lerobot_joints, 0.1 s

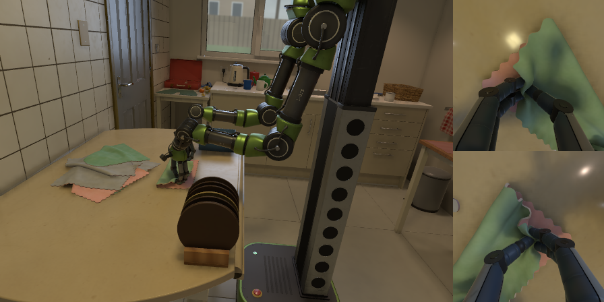R joints -8 8 87 24 -66 137, 550 -115 797, -3 -4 -100, -68 -73 5, 0, tips 0 0 144, 12 9 149, -12 15 143. L joints -14 6 89 20 -63 147, 536 81 796, -3 3 -100, 73 -68 -5, 0, tips 0 2 145, 12 -9 147, -12 -10 146. Torso joints 657. Base. Camera 305 1119 1342, 3 -93 -36, -100 -6 6
{"right_j1.pos": -8.5, "right_j2.pos": 7.8, "right_j3.pos": 87.2, "right_j4.pos": 23.9, "right_j5.pos": -66.1, "right_j6.pos": 137.1, "right_grip.pos": 0, "right_thumb_x.pos": 0.0, "right_thumb_y.pos": 0.1, "right_thumb_z.pos": 144.1, "right_index_x.pos": 11.5, "right_index_y.pos": 8.8, "right_index_z.pos": 148.8, "right_middle_x.pos": -11.5, "right_middle_y.pos": 15.3, "right_middle_z.pos": 143.0, "left_j1.pos": -13.5, "left_j2.pos": 6.2, "left_j3.pos": 88.8, "left_j4.pos": 19.5, "left_j5.pos": -62.8, "left_j6.pos": 146.7, "left_grip.pos": 0, "left_thumb_x.pos": 0.0, "left_thumb_y.pos": 1.8, "left_thumb_z.pos": 145.3, "left_index_x.pos": 11.5, "left_index_y.pos": -9.5, "left_index_z.pos": 146.6, "left_middle_x.pos": -11.5, "left_middle_y.pos": -9.7, "left_middle_z.pos": 146.3, "t1.pos": 656.6, "forward.pos": 0.0, "left.pos": 0.0, "turn_left.pos": 0.0}

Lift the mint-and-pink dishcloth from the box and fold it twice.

{"right_j1.pos": -8.5, "right_j2.pos": 7.9, "right_j3.pos": 86.9, "right_j4.pos": 24.0, "right_j5.pos": -66.1, "right_j6.pos": 137.1, "right_grip.pos": 0, "right_thumb_x.pos": 0.0, "right_thumb_y.pos": 19.9, "right_thumb_z.pos": 130.4, "right_index_x.pos": 11.5, "right_index_y.pos": -16.9, "right_index_z.pos": 136.3, "right_middle_x.pos": -11.5, "right_middle_y.pos": 12.3, "right_middle_z.pos": 141.9, "left_j1.pos": -13.5, "left_j2.pos": 6.3, "left_j3.pos": 88.4, "left_j4.pos": 19.6, "left_j5.pos": -62.6, "left_j6.pos": 146.6, "left_grip.pos": 0, "left_thumb_x.pos": 0.0, "left_thumb_y.pos": -21.1, "left_thumb_z.pos": 131.3, "left_index_x.pos": 11.5, "left_index_y.pos": 8.9, "left_index_z.pos": 137.8, "left_middle_x.pos": -11.5, "left_middle_y.pos": 8.0, "left_middle_z.pos": 137.9, "t1.pos": 656.0, "forward.pos": 0.1, "left.pos": 0.0, "turn_left.pos": 0.0}
